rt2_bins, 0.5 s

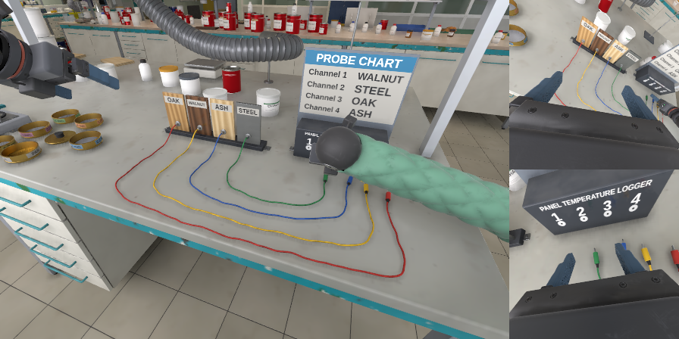R 755 2 979, 76 0 -65, 0 -100 1, 74. L 511 508 1214, 81 2 -59, 18 -96 22, 110. Camera 142 31 1375, 77 25 -59, 31 -95 0

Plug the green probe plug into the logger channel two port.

0 135 130 103 130 127 128 175 128 128 128 128 128 128 0
